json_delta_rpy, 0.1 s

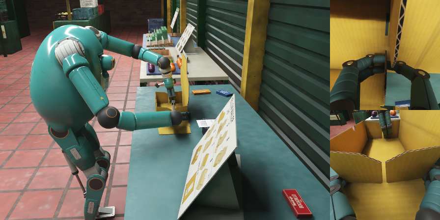R 485 -102 795, 4 93 -37, 100 -4 2, 126, tips 0 -91 133, 12 91 136, -12 88 138. L 512 128 802, 22 -1 -98, 1 100 -1, 0, tips 0 9 128, 12 -6 132, -12 -6 129. Base. Camera 348 -1523 1410, 6 92 -37, 100 -7 -1

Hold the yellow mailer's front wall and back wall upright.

{"right": {"thumb": {"thumb_x": 0.0, "thumb_y": 2.1, "thumb_z": 1.8}, "index": {"index_x": 0.0, "index_y": -1.8, "index_z": 0.8}, "middle": {"middle_x": 0.0, "middle_y": -3.4, "middle_z": 1.6}}}
